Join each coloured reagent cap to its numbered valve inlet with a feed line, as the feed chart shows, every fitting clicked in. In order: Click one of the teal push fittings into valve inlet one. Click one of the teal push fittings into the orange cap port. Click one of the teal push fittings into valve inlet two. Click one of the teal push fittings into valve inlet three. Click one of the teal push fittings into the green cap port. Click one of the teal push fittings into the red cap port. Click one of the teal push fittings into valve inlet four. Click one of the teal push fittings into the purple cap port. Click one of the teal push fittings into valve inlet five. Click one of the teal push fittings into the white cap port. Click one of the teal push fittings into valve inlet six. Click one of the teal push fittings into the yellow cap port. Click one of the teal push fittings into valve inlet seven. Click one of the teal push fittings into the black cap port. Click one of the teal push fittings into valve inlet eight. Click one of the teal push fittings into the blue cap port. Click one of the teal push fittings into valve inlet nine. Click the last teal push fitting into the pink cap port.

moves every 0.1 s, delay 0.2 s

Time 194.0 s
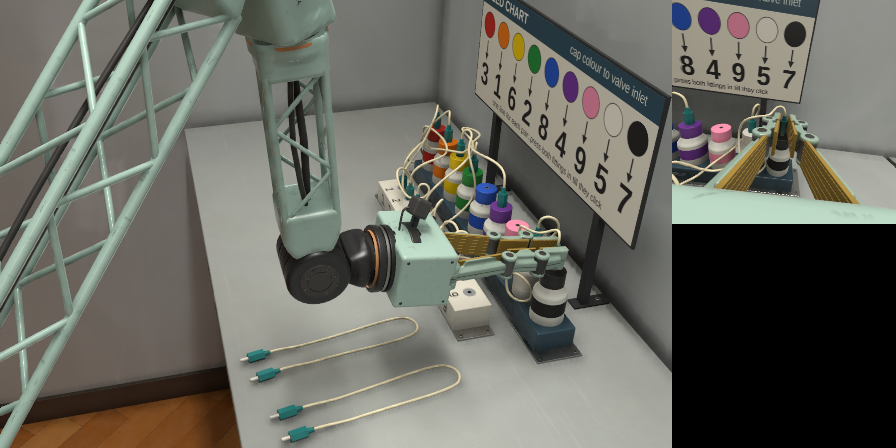C533 R571658474596513524524500403014e476530435

hold
hold
R500503500
R500499500
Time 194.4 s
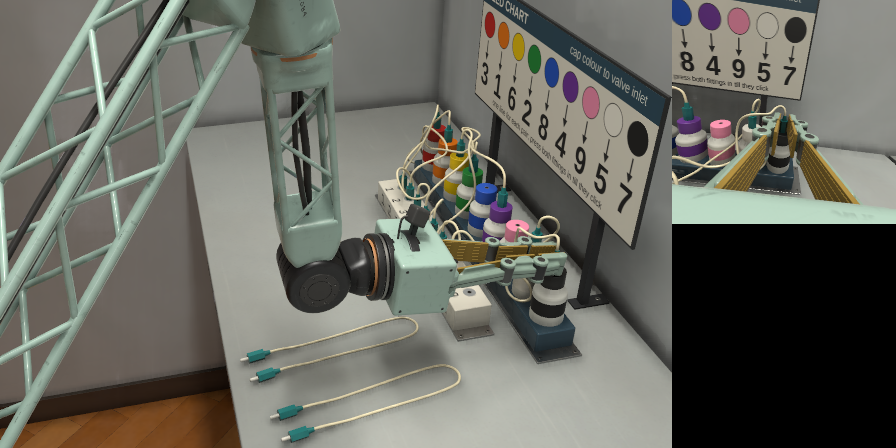C533 R571660474596512524524500403014e478533438

R500498500
hold
R500500500
hold
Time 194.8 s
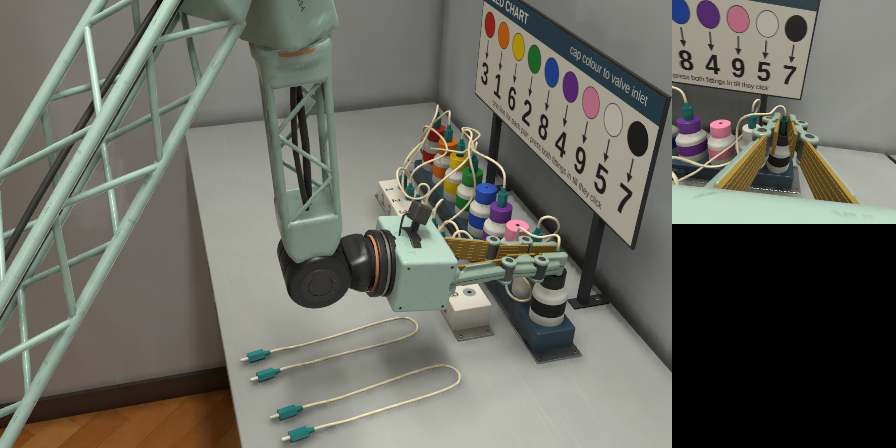C533 R571660474596514524524500403014e477531436

R500501500
hold
hold
R500501500500500500511
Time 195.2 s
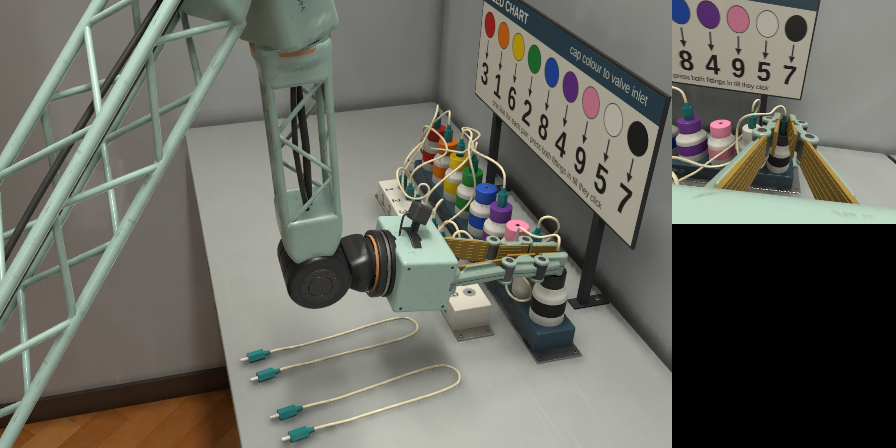C533 R571660474596514524524500403014e477532436

hold
hold
R500500500
hold
hold
